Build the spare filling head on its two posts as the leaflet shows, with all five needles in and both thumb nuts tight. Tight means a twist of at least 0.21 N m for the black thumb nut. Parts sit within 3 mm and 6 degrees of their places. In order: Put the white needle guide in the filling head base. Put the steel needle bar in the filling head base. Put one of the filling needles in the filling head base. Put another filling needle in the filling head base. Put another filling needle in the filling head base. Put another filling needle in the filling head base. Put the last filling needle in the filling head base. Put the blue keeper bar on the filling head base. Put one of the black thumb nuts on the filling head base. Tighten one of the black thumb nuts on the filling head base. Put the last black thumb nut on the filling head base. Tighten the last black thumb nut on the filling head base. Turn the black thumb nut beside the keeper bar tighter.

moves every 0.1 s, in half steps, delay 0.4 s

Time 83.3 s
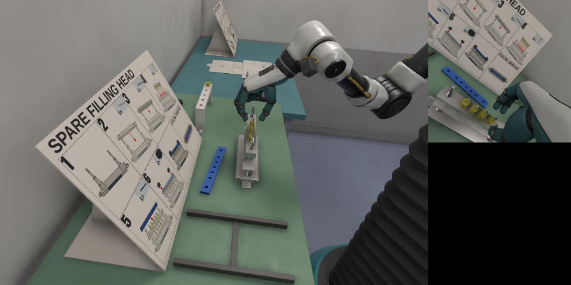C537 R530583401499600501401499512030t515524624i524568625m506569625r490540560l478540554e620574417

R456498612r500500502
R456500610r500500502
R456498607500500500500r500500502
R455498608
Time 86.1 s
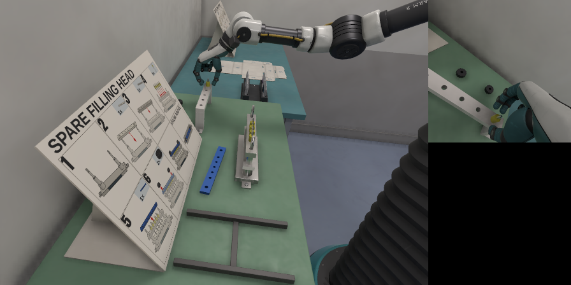C537 R498597473500600500401500512028t515525624i524568625m506568625r490540566l478539560e600546449

Rt500505500i500495500m500495500
hold
Rt500505500i500495500m500495500
Rt500504500i500495500m500495500
Rt500504500i500495500m500495500
Rt500504500i500494500m500495500
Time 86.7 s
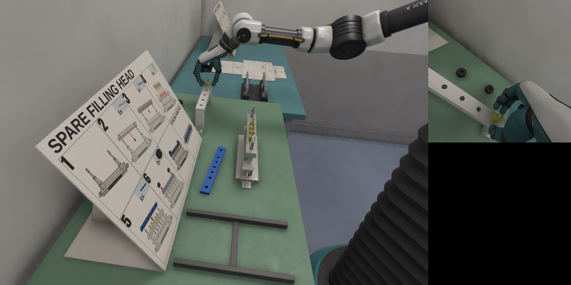C537 R498597473500600500401500512021t515529624i524565625m506565625r490540566l478539560e600546449

Rt500505500i500494500m500495500
Rt500500499i500494500m500495500
Rt500499500m500497500
Rt501506499i499498499m500498499r500500499
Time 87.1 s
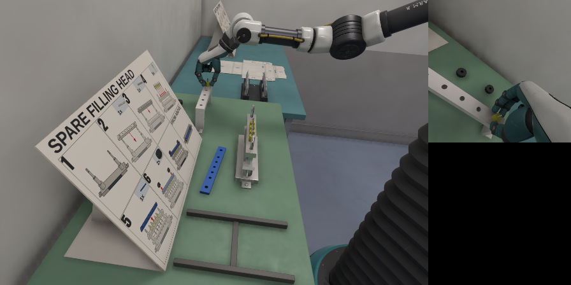C537 R498597473500600500401500512011t515533625i524559626m506559625r490540566l478539560e600546449

Rt501513497i499498498m500498498r500500497l500500498
Rt501516495i499497498m500497497l501500497
R504486499t501513496i499495498m500495497r500500497
R503470497i498493498m500494497r500500497l501501497
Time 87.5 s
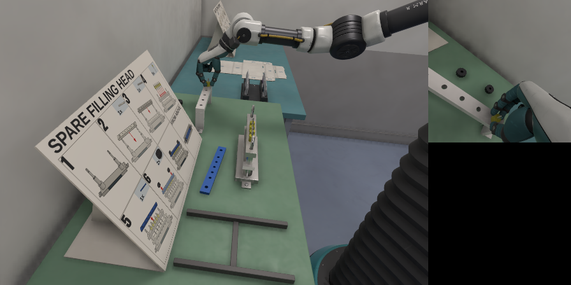C537 R498596473500600500401500512008t515532625i524555626m506555626r490540566l478539560e600546449

R503446497r500500497
R503422497r500500497l500500498
R504404499r500501497l500500498
R506396498
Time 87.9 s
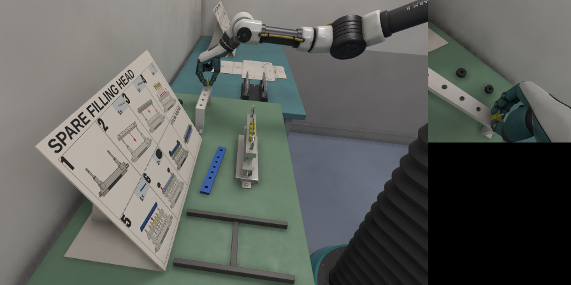C537 R498594473500600500401500512006t515536624i524556626m506557625r490540562l479540556e600546450

R509396489r500501498l500501498
R514396476
R522408455r500501498l500501498
R533430433
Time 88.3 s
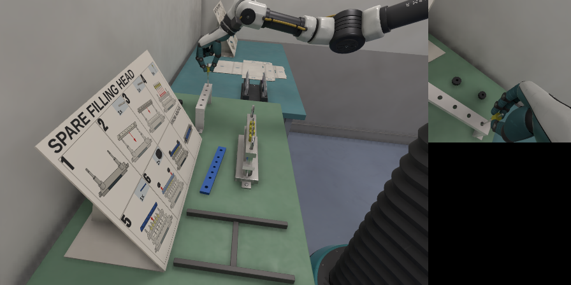C537 R498578473500600500401500513006t515536624i524556626m506557625r490541559l479540554e601541454

R545456413
R550478404r499501499
R552494397
R551502395
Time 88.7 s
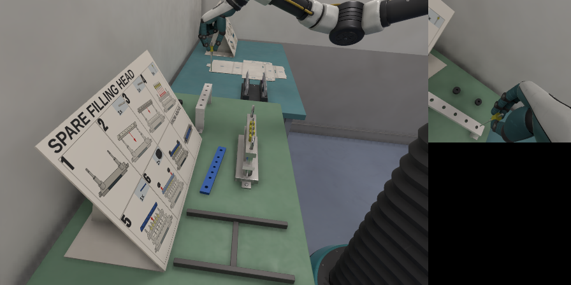C537 R502561465500600500401499513006t515536624i524556626m506557625r490542557l478541552e603538459

R551506395
R549506394
R549504394
R549504394
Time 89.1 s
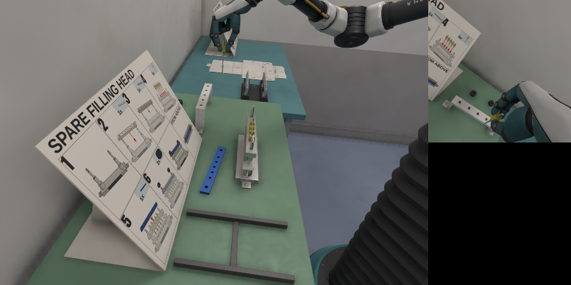C537 R512558446499600501401499513006t515536624i524556626m506557625r490542556l478541551e608543461

R551506395
R549512399
R542528413
R532550432
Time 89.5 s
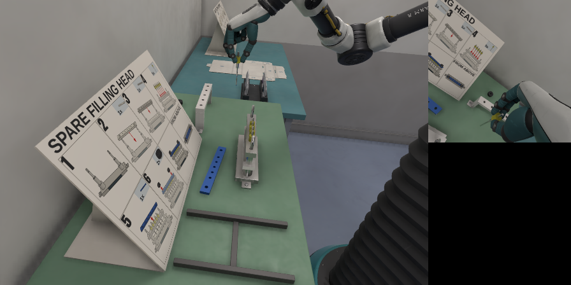C537 R522560426499600500401499513006t515536624i524556626m506557625r490542556l478541551e609555448

R521558456
R512552480
R506532495
hold
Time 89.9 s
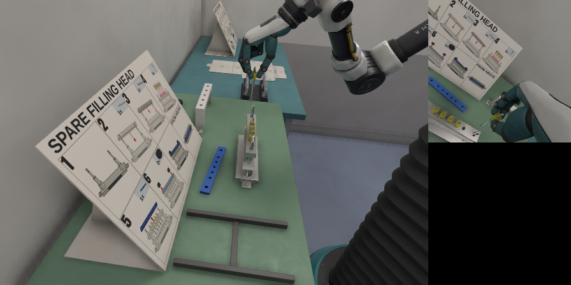C537 R530565408500600500401500513006t515536624i524556626m506557625r490542556l478541551e612568427

R502500499
hold
R502496496
hold
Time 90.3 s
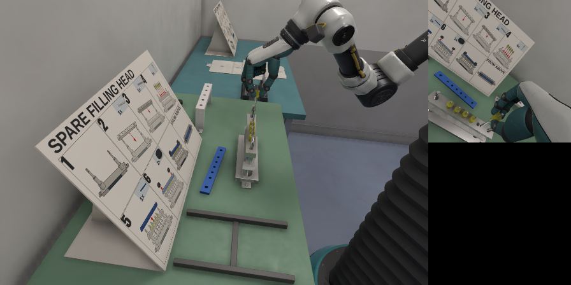C537 R531573406500600500401500513006t515536624i524556626m506557625r490542556l478541551e617572424

R502500499500500503500
R502504499497500505500
R502506499497500505500
R503504497497500505500
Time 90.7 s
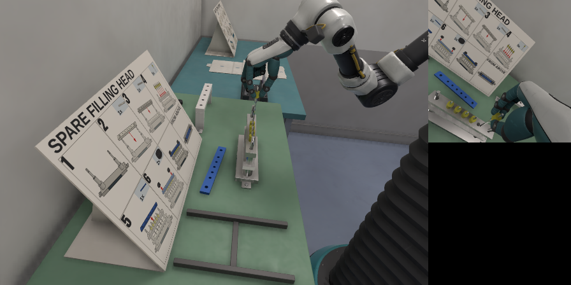C537 R531573406500600500401500512006t515536624i524556626m506557625r490542556l478541551e617572423

R503510497498500504500
R503514497
R500510497
hold
